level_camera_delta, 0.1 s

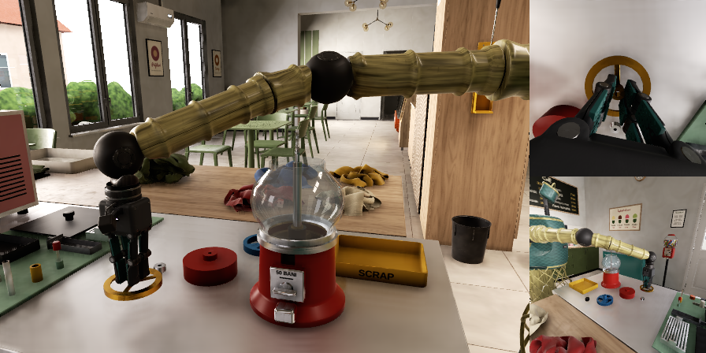R -265 355 692, 0 100 0, -93 0 38, 17. Base. Camera 415, 0 24 97, 100 2 0

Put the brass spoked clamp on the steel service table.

R501521500500500501491 B500500500
